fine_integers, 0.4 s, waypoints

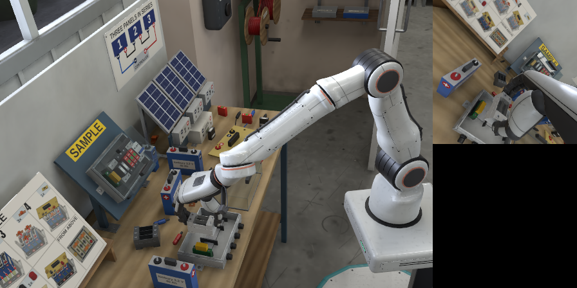R 669 40 139, -5 -16 -99, 94 -35 1, 73, tips 22 19 177, 34 113 178, 9 113 177, -14 60 80, -31 60 72. Base. Camera 589 1007 1102, 1 -81 -58, -99 5 -9
66916,4041,13873,24878,17292,-2006,7277,2154,1875,17685,3383,11267,17803,883,11297,17746,-1414,5986,7969,-3112,5973,7245,0,0,0

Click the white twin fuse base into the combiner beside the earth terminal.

66475,4042,11424,25196,16942,-2362,5785,2655,7826,15862,3109,8069,17110,778,8220,16848,-1432,6020,7928,-3056,5970,7246,2,-3,0
